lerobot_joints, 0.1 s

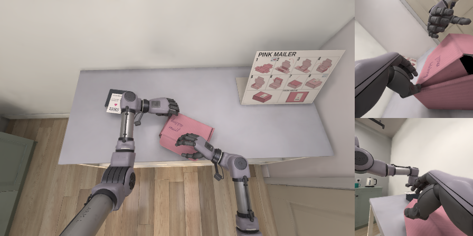R joints -20 2 115 89 -63 -52, 334 -24 920, 6 86 -50, 66 35 67, 50, tips 15 14 125, 23 79 126, 5 80 125, -14 80 122, -35 80 109. L joints 25 -5 70 66 -89 -89, 523 11 875, 7 -55 -83, 6 83 -55, 22, tips 17 -30 124, 22 -67 125, 5 -67 125, -13 -67 122, -32 -68 110. Torso joints 597. Base. Camera 216 -2 1605, 36 -1 -93, -3 -100 0
{"right_j1.pos": -20.4, "right_j2.pos": 1.8, "right_j3.pos": 115.2, "right_j4.pos": 89.3, "right_j5.pos": -62.9, "right_j6.pos": -51.8, "right_grip.pos": 52, "right_thumb_x.pos": 15.1, "right_thumb_y.pos": 14.3, "right_thumb_z.pos": 124.5, "right_index_x.pos": 23.4, "right_index_y.pos": 79.0, "right_index_z.pos": 125.6, "right_middle_x.pos": 5.0, "right_middle_y.pos": 79.7, "right_middle_z.pos": 125.3, "right_ring_x.pos": -13.7, "right_ring_y.pos": 79.9, "right_ring_z.pos": 121.9, "right_little_x.pos": -35.0, "right_little_y.pos": 80.1, "right_little_z.pos": 109.4, "left_j1.pos": 25.2, "left_j2.pos": -4.6, "left_j3.pos": 70.0, "left_j4.pos": 66.1, "left_j5.pos": -89.0, "left_j6.pos": -89.5, "left_grip.pos": 23, "left_thumb_x.pos": 16.7, "left_thumb_y.pos": -30.2, "left_thumb_z.pos": 123.6, "left_index_x.pos": 22.3, "left_index_y.pos": -67.1, "left_index_z.pos": 125.4, "left_middle_x.pos": 5.0, "left_middle_y.pos": -67.3, "left_middle_z.pos": 125.4, "left_ring_x.pos": -12.6, "left_ring_y.pos": -67.2, "left_ring_z.pos": 121.9, "left_little_x.pos": -32.4, "left_little_y.pos": -67.9, "left_little_z.pos": 109.5, "t1.pos": 597.4, "forward.pos": 0.0, "left.pos": 0.0, "turn_left.pos": 0.0}

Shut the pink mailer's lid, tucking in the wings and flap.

{"right_j1.pos": -20.5, "right_j2.pos": 1.8, "right_j3.pos": 115.3, "right_j4.pos": 89.2, "right_j5.pos": -62.9, "right_j6.pos": -51.7, "right_grip.pos": 52, "right_thumb_x.pos": 14.9, "right_thumb_y.pos": 13.4, "right_thumb_z.pos": 124.8, "right_index_x.pos": 23.0, "right_index_y.pos": 79.3, "right_index_z.pos": 125.7, "right_middle_x.pos": 5.0, "right_middle_y.pos": 79.7, "right_middle_z.pos": 125.3, "right_ring_x.pos": -13.3, "right_ring_y.pos": 79.8, "right_ring_z.pos": 121.9, "right_little_x.pos": -34.5, "right_little_y.pos": 79.1, "right_little_z.pos": 109.5, "left_j1.pos": 24.5, "left_j2.pos": -4.6, "left_j3.pos": 69.4, "left_j4.pos": 66.2, "left_j5.pos": -88.2, "left_j6.pos": -90.2, "left_grip.pos": 50, "left_thumb_x.pos": 11.7, "left_thumb_y.pos": -4.1, "left_thumb_z.pos": 124.6, "left_index_x.pos": 22.1, "left_index_y.pos": -66.3, "left_index_z.pos": 125.1, "left_middle_x.pos": 5.0, "left_middle_y.pos": -67.5, "left_middle_z.pos": 125.5, "left_ring_x.pos": -12.7, "left_ring_y.pos": -67.1, "left_ring_z.pos": 121.9, "left_little_x.pos": -32.5, "left_little_y.pos": -68.3, "left_little_z.pos": 108.8, "t1.pos": 596.8, "forward.pos": 0.0, "left.pos": -0.1, "turn_left.pos": 0.0}
